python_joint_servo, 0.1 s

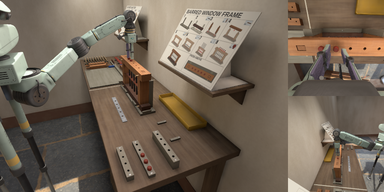R joints -47 113 78 44 -99 -114 -2, 802 241 304, 0 0 -100, 0 -100 0, 32. Torso joints 607. Base. Camera 444 -871 622, 33 81 -48, 93 -38 0
arm.servo_j([-0.816, 1.978, 1.364, 0.765, -1.725, -1.998, -0.030])
arm.gripper.move(0.032)
torso.move(0.607)
base.move(0.000, 0.000, 0.000)

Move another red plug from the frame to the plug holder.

arm.servo_j([-0.836, 1.959, 1.357, 0.810, -1.723, -1.983, -0.053])
